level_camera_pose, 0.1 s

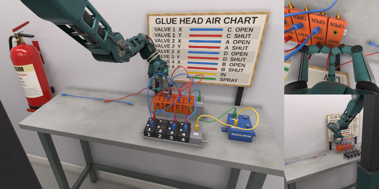R 68 435 815, 13 99 7, -80 6 60, 7, tips 0 -13 136, 7 4 136, -12 7 136. Base. Camera 534, -3 48 87, 100 5 0
R517609454513599507420506560007t500500500i500500500m500500500 B500500500

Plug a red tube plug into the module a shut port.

R517611454513599507420506560000t500513491i484491485m516491487
